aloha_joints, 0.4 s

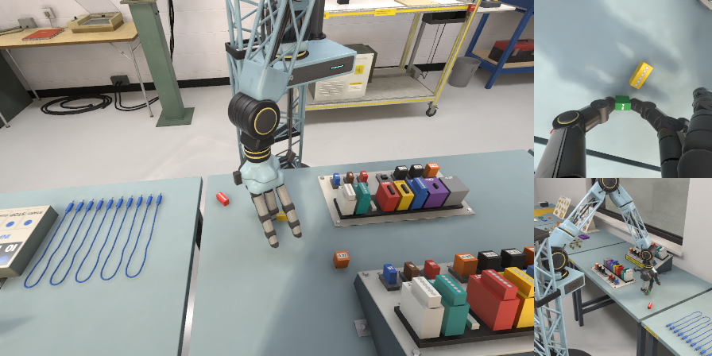R joints 14 42 -27 119 48 27 -82, 531 -329 36, 7 0 -100, 100 6 7, 19, tips 0 -23 175, 30 116 164, 0 19 177, -30 109 169. Torso joints 518. Camera 964 -509 585, -67 30 -68, 44 90 -3
[0.248, 0.727, -0.464, 2.085, 0.843, 0.467, -1.428, 0.12, 0.000, -0.023, 0.175, 0.030, 0.116, 0.164, 0.000, 0.019, 0.177, -0.030, 0.109, 0.169, 0.518]

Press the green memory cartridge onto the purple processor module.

[0.128, 0.601, -0.524, 2.103, 0.684, 0.562, -1.505, 0.02, 0.000, 0.008, 0.160, 0.030, 0.103, 0.173, 0.000, -0.026, 0.150, -0.030, 0.109, 0.170, 0.517]
